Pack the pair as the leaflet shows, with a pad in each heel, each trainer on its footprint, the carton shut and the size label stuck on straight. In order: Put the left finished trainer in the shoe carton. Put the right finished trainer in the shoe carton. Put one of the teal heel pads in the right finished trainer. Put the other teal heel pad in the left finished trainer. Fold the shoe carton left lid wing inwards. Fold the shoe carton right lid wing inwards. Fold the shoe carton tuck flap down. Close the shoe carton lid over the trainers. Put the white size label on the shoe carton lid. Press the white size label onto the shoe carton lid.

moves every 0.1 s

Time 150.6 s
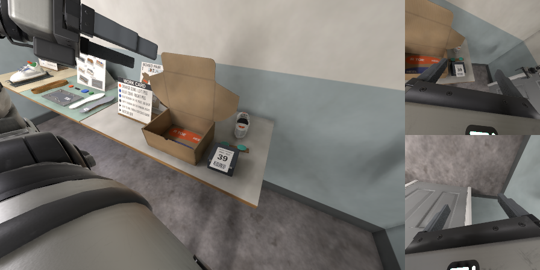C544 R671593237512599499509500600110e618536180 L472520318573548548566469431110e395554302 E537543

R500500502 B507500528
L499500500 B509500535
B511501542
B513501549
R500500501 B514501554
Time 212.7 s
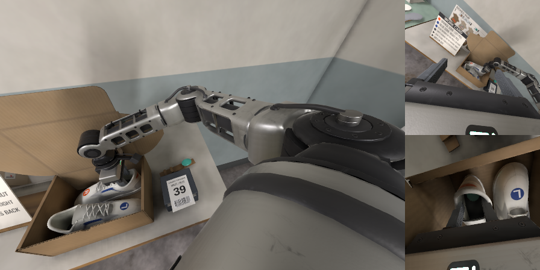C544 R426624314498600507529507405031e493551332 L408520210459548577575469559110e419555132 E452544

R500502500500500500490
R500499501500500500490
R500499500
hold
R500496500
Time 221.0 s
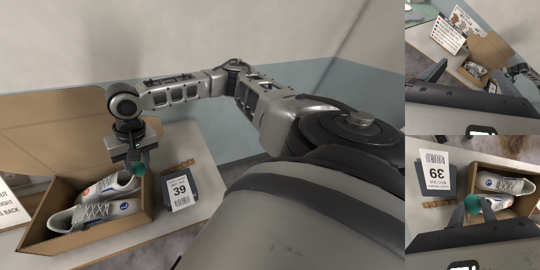C544 R449592304487598488427482434036e522540346 L408520210459548577575469559110e419555132 E452544

R460504479505475500500
R460506480505475500500
R461508481504475500500
R461510481504475500500
R461513482504475500500
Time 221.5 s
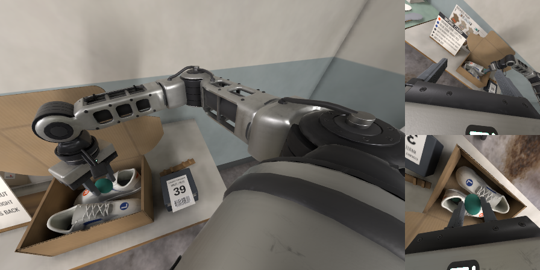C544 R427596293493599492467490406036e496541336 L408520210459548577575469559110e419555132 E452544

R461514482503474499500
R461515483503474499500
R460515483504475499500
R460515483504475500500
R462514483503476500500
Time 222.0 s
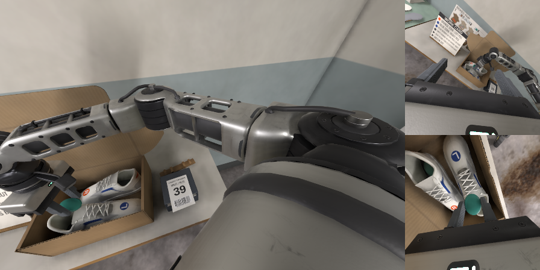C544 R406604283499600496515496401036e474544316 L408520210459548577574469559110e419555132 E452544

R470511487503481500500
R479508492502486500500
R488505496501492500500
R495502499
hold
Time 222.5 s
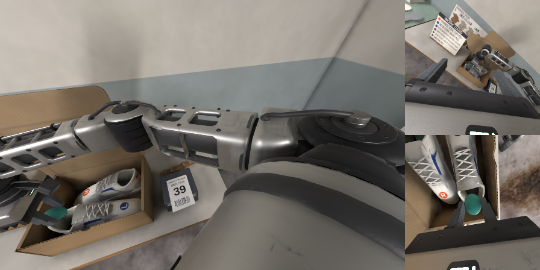C544 R398607280500600498532499405036e466545301 L408520210459548577575469559110e419555132 E452544

hold
R500509500
R500517500500499500500
R500519499e500506496
R501517500
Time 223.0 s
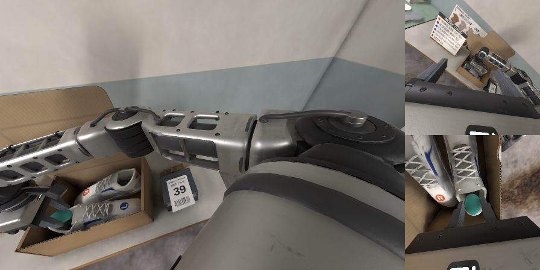C544 R398613280500600498533499406036e466547300 L408520210459548577575469559110e419555132 E452544

R504514501
R505513502
R504513502
R502514500
R500514500
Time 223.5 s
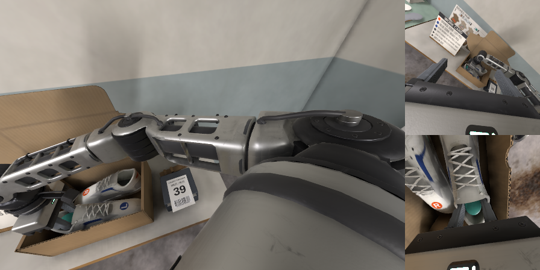C544 R399621280500600498533499406036e467551300 L408520210459548577575469559110e419555132 E452544

R500512499
R500508499
R500504500500500500510
R500503500500500500506
hold
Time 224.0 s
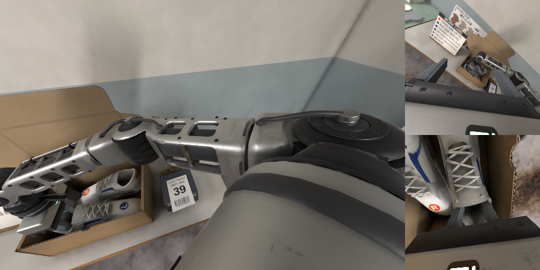C544 R399623280499600498533499406040e467553299 L408520210459548577575469559110e419555132 E452544

hold
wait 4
R500502500500500500490
R500502500500500500490
R500502500500500500490
R500500500500500500490
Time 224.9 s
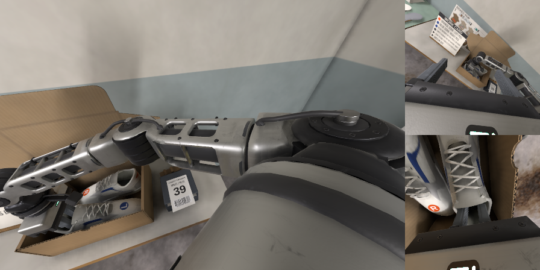C544 R399624280499600498533499406021e468553299 L408520210459548577575469559110e419555132 E452544

hold
hold
R500496500
R500488500
R500479501
R499471501
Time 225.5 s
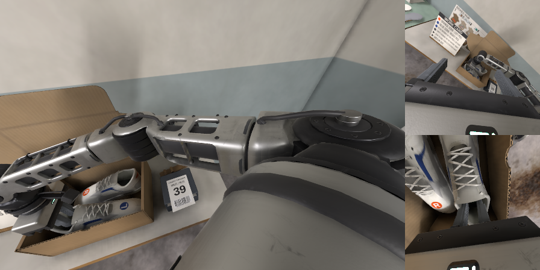C544 R399619280499600498533499406020e468551301 L408520210459548577575469559110e419555132 E452544

R498470500
R499473500
R499481499e497487501
R500492500
R500498500
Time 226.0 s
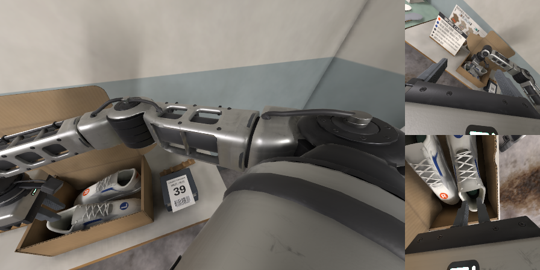C544 R399607280499600498533499406020e467544303 L408520210459548577575469559110e419555132 E452544

hold
hold
R500490500
R503479503501500500500
R512470511502499502500
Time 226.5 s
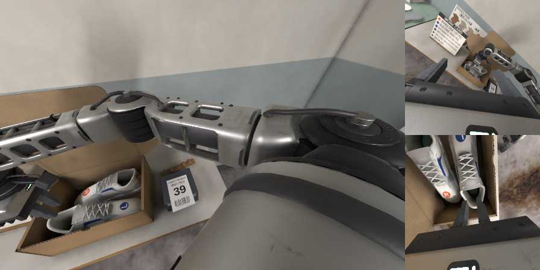C544 R399602281499600499533499406020e468542305 L408520210459548577575469559110e419555132 E452544

R521465519503498505500
R527462525504497506500
R530462527505496506500e532475540
R531462528505496506500
R532463528505496506500
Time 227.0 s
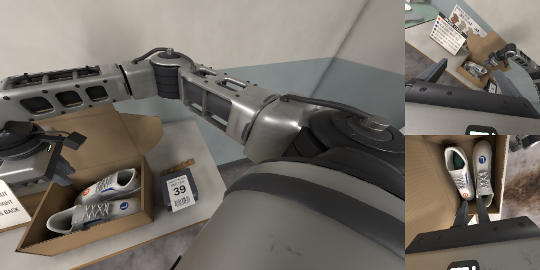C544 R415580295487599507539512409020e482530326 L408520210459548577575469559110e419555132 E452544

R532463528505496506500
R532462528505497506500
R531462528505497506500
R531462527505496506500
R530464526505496506500
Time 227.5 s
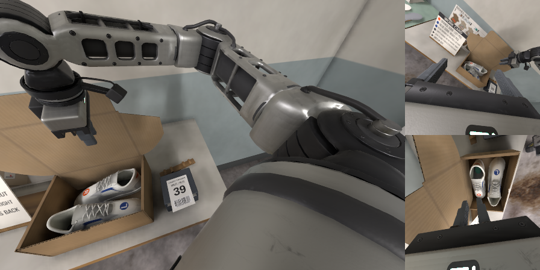C544 R430561309475596514542524413020e504521339 L408520210459548577575469559110e419555132 E452544

R527467524504497505500e539487512
R521475518503498504500
R513484512502498502500
R506492506501499501500
R502497503501500500500
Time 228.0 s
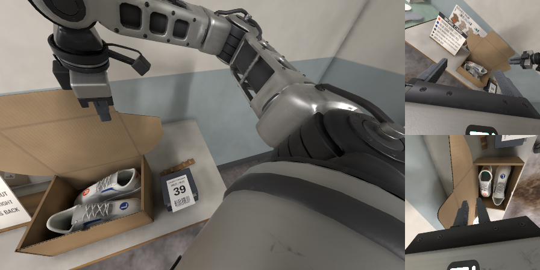C544 R440549317467593518544532416020e518517343 L408520210459548577575469559110e419555132 E452544

hold
hold
B500500501
B499500506
B498500516
B497500528
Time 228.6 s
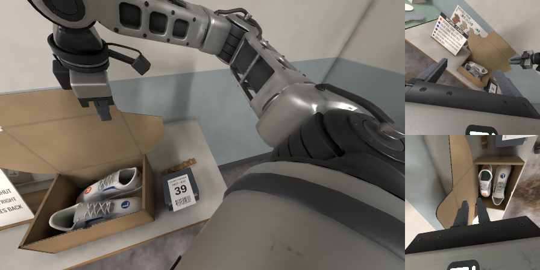C544 R440549317467593519544532416020e517517343 L408520210459548577575469559110e420555131 E452544

R500500499 L500499498 B496500539
B495500548
R500500499 L500500499 B494500557
B493499564
R499500499 B492499570
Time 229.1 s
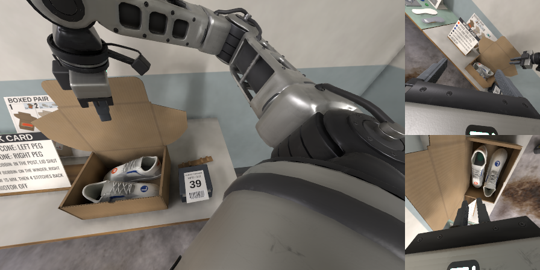C544 R440550317468593519544532416020e518517343 L408520209459548577575469559110e419555132 E452544

B492499574
B492500577
B492500577
B492499576
B492499574
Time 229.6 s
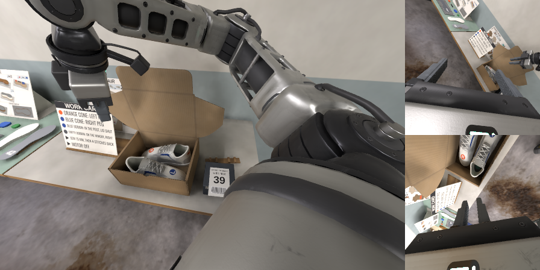C544 R440550317468593519544532416020e517517343 L408520209459548577575469559110e419555132 E452544

B493500569
B493500562
B494500555
B495499546
R501500501 B496499536
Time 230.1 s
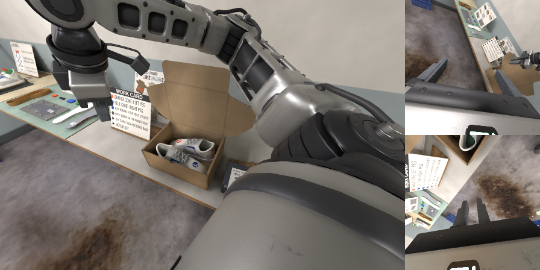C544 R440550317468593519544532416020e517517343 L408520209459548577575469559110e419555132 E452544

B497500525
L500500501 B499500514
R501500500 L500501501 B502500505
R501500501 L500501502 B508500503
B517500506
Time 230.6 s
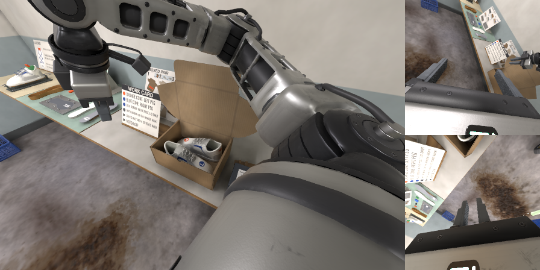C544 R440549317467593519544532416020e517517344 L408520210459548577575469559110e418555132 E452544

B527501509
B536501512
B544501515
B551500518
L499500501 B557501520
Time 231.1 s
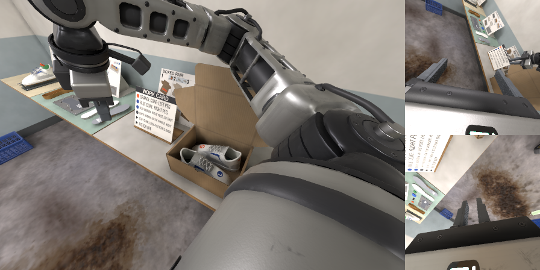C544 R440549317467593519544532416020e517517344 L408520210459548577575469559110e418555132 E452544

L499499500 B562501522
B565502523
R499500500 L499500500 B567502524
B568501524
B567501523
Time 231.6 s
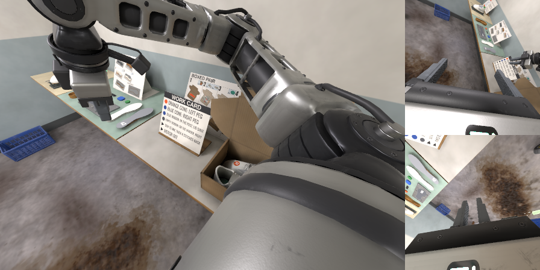C544 R440549317467593519544532416020e514517346 L408520210459548577575469559110e417555133 E452544

B565501522
B562501521
R500500499 B557501520
B551501518
L501500500 B544501516
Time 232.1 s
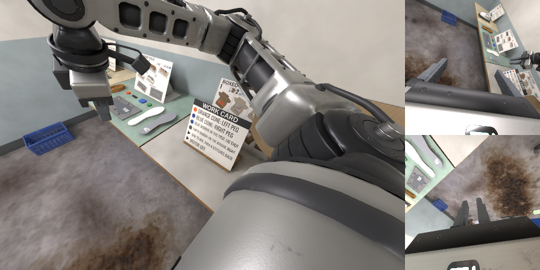C544 R440550317468593518544532416020e518517343 L408520210459549577575469559110e419555131 E452544

B536501513
B527500510
B518500506
L502500499 B509500503
B502500498
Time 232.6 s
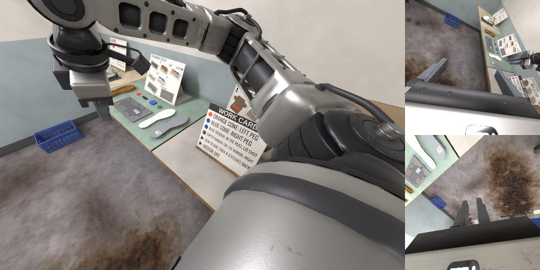C544 R440550317468593518544532416020e518517343 L408520210459549577575469559110e419555131 E452544

B498500492
B497500486
B496500479
R501500501 L499499500 B495500472
L500499500 B494500466
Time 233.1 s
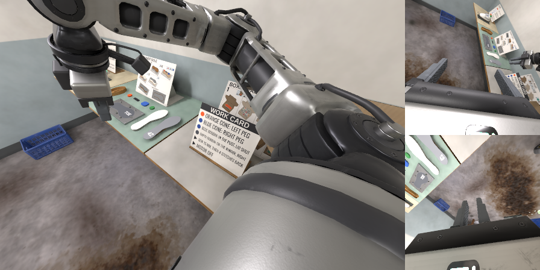C544 R440549317467593519544532416020e518517343 L408520210459548577575469559110e419555132 E452544

B494500460
B492501454
B491501448
L500500500 B490501443
B489500438
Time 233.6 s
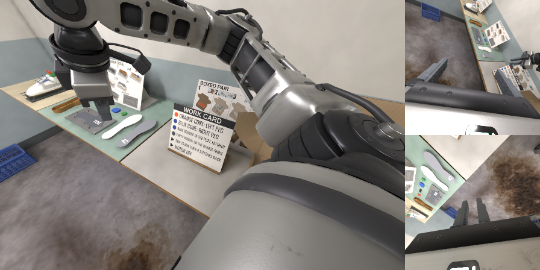C544 R441549317467593519544532416020e518517344 L408520210459548577575469559110e418554132 E452544

R500500501 B488500434
B488501430
R501500500 B487501427
L500500500 B486501424
B486501421
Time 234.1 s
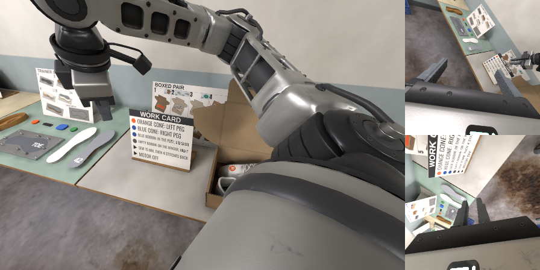C544 R441549318467593519544532416020e523517343 L408520210459548577575469559110e417554134 E452544

B486501419
B485501417
B485501417
B485501417
B485501417
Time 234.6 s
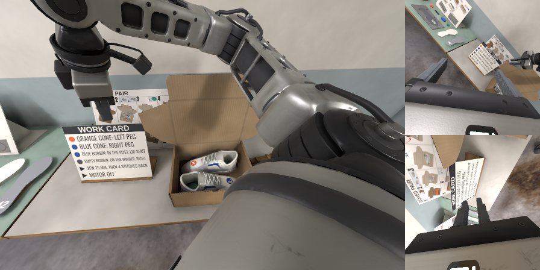C544 R441549318467593519544532416020e518517344 L408520210459548577575469559110e418554132 E452544

B485501417
B486502419
B486502421
B486501424
B487500426
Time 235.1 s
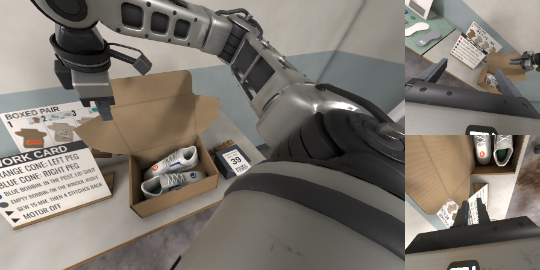C544 R441549318467593519544532416020e522517343 L408520210459548577575469559110e417554134 E452544

B488500430
B488501434
B489501439
B490501443
B491500448
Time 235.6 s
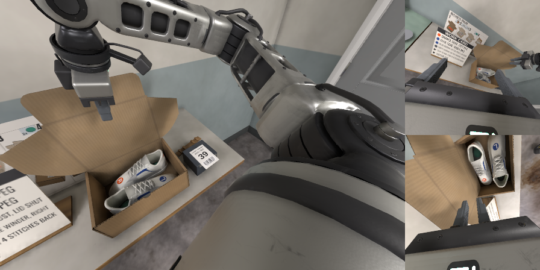C544 R441549318467593519544532416020e518517344 L408520210459548577575469559110e418554132 E452544

B492500454
R499500500 L500500499 B493500460
B494501466
B495500472
B496500479
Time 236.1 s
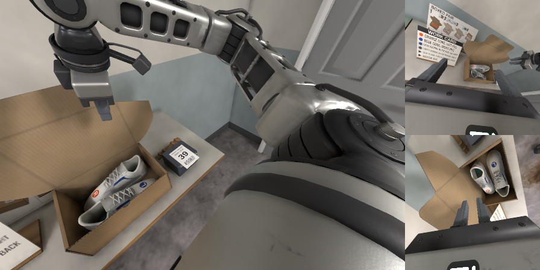C544 R440549318467593519544532416020e519517343 L408520210459548577575469559110e418554132 E452544

R500500500 B497500486
R499500499 L500501499 B499500493
L500501499
hold
hold
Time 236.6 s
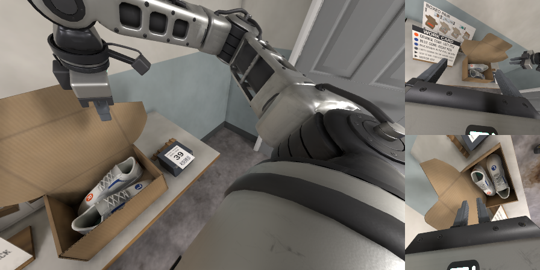C544 R440549317467593519544532416020e518517343 L408520210459548577575469559110e419555132 E452544

hold
hold
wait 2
L502500502500502500500
L504500504500504500500
L506499507501507500500
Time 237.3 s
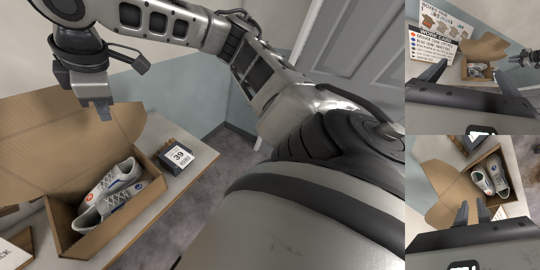C544 R440549317467593519544532416020e518517343 L410520211462548579577469556110e418555132 E452544

L509498510501510500500
L512497512502513499500
L515496514503516499500
L518495515504518499500
L521492516506520499500
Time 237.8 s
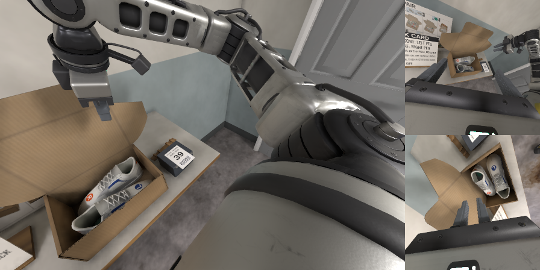C544 R440549317467593519544532416020e518517343 L416518218484545588588466534110e418555132 E452544

L522488516508521498500
L523485514510522497500e494502506
L524481513512523496500
L522476511515522495500
L518471509518521493500
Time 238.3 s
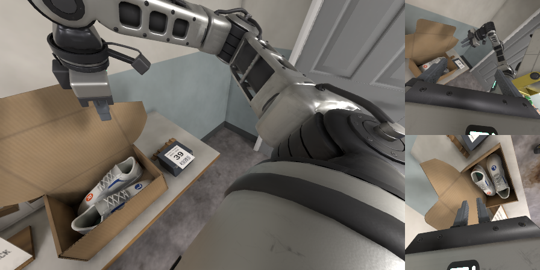C544 R440549317467593519544532416020e518517343 L430507226529522593589458483110e415555135 E452544

L512466507521519491500
L505462506523516489500
L495460505524512487500
L484460505524508484500
L471461506523503481500e495502506
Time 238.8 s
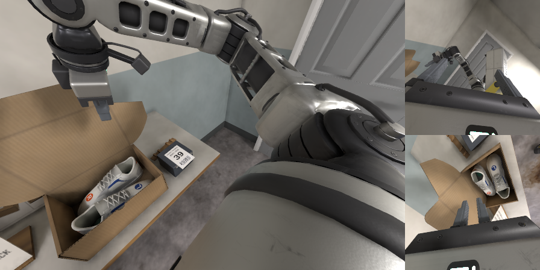C544 R440549317467593519544532416020e517517343 L427486229549472583570455444110e412556138 E452544

L457466508521497478500e496501505
L444475512518492476500e495502506
L432486517513488473500e494503507
L422499521508485470500e494503508
L415514523502483467500e494504509
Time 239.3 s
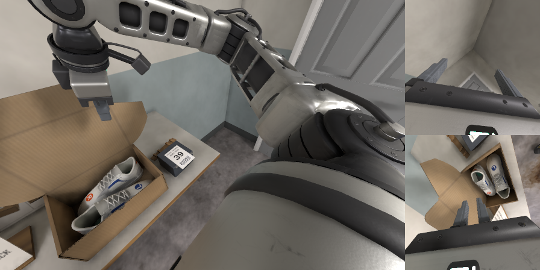C544 R440549317467593519544532416020e518517343 L392478238508436577555439443110e408556142 E452544

L410529524497484463500e493504511
L409541523494487458500
L413553524492492452500
L423559524493496448500e487505521
L439561526495499447500e486506524
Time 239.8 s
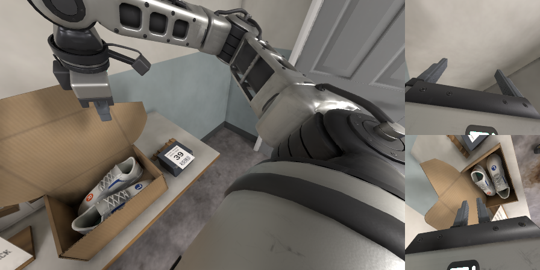C544 R440550317467593519544532416020e518517343 L346504251450467580494409459110e403558150 E452544

L458562529495503449500e485502526
L473560531494504451500e485498527
L487558532492504453500e485495528
L499555531490505457500e485491528
L507551530487506462500e486489528
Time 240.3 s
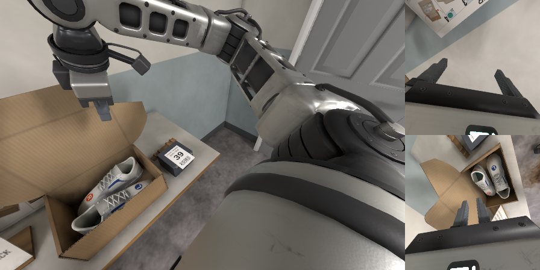C544 R440549317467593519544532416020e518517343 L337536268453526585422443474110e395557164 E452544

L511544528485508468500e486486531
L514537527484510474500e488486533
L515529524484512481500e489484535
L514521521486514487500e491482533
L512513518488515492500e493480530
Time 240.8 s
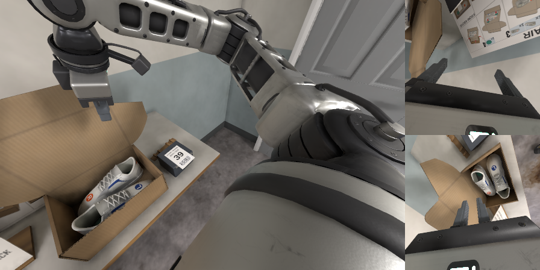C544 R440550317467593519544532416020e518517343 L344553281489562578403475506110e388549182 E452544

L511508516490514495500e495481529
L512504514491514496500e498483527
L513500511492514496500e499480525
L514497507493514497500e499479522
L515494504494514497500e500479520
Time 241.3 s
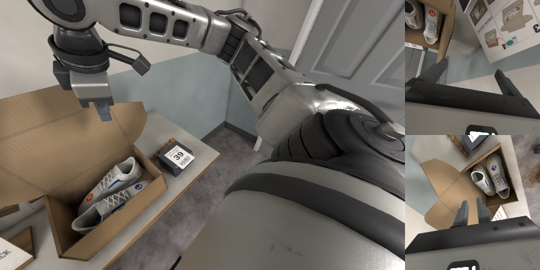C544 R440550317467593519544532416020e518517343 L351554287514573567408485535110e387538196 E452544

L516493501494514497500e501480518
Re501498500 L516490498494514497500e503478517
L516489495494513497500e503478514
L515488492495512497500e503483511
L513488492496510497500e503485509
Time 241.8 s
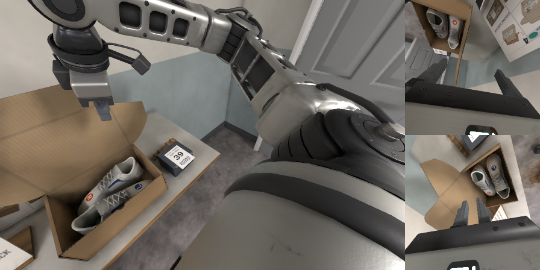C544 R440549317467593519544532416020e518517343 L360548285533578553419495558110e388527204 E452544

L510489492496508498500e503486508
L508490493497507498500e503488507
L507492495498506498500e503491505
L505495496499504499500
L503497498499502500500
